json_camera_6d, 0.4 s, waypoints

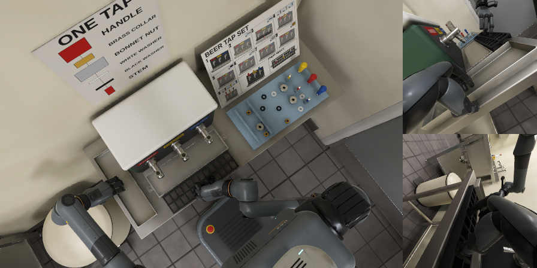R 6 200 1266, -36 -28 89, -86 48 -20, 41, tips 17 7 124, 27 85 125, 6 44 75, -13 40 67. L -336 228 1262, 20 5 98, -79 60 13, 34, tips 17 -22 123, 26 -72 125, 6 -72 124, -15 -73 121. Base. Camera 2107, 0 -19 -98
{"right": {"position": [0.006, 0.200, 1.266], "rotation": [0.368, 0.832, 0.415, -0.857, 0.476, -0.196], "gripper": 0.041, "thumb": [0.017, 0.007, 0.124], "index": [0.027, 0.085, 0.125], "middle": [0.006, 0.044, 0.075], "ring": [-0.013, 0.040, 0.067]}, "left": {"position": [-0.336, 0.228, 1.262], "rotation": [0.576, 0.802, -0.159, -0.793, 0.595, 0.131], "gripper": 0.034, "thumb": [0.017, -0.022, 0.123], "index": [0.026, -0.072, 0.125], "middle": [0.006, -0.072, 0.124], "ring": [-0.015, -0.073, 0.121]}, "base": [0.000, 0.000, 0.000]}

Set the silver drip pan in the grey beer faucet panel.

{"right": {"position": [0.006, 0.200, 1.270], "rotation": [0.368, 0.832, 0.415, -0.857, 0.476, -0.196], "gripper": 0.036, "thumb": [0.017, 0.012, 0.124], "index": [0.026, 0.080, 0.125], "middle": [0.006, 0.044, 0.074], "ring": [-0.013, 0.040, 0.066]}, "left": {"position": [-0.336, 0.228, 1.266], "rotation": [0.576, 0.802, -0.159, -0.793, 0.595, 0.129], "gripper": 0.031, "thumb": [0.017, -0.022, 0.123], "index": [0.026, -0.068, 0.125], "middle": [0.006, -0.069, 0.124], "ring": [-0.015, -0.069, 0.121]}, "base": [0.000, 0.000, 0.000]}
